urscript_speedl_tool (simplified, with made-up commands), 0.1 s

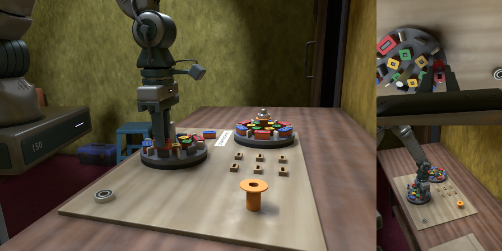R -64 171 554, -1 100 0, -30 0 -95, 20. Camera 1042, -1 25 97, 100 5 0

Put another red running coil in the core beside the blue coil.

speedl(in_tool([0.003, 0.001, 0.025, 0.00, 0.00, 0.00]), a=5)
rq_move(255)
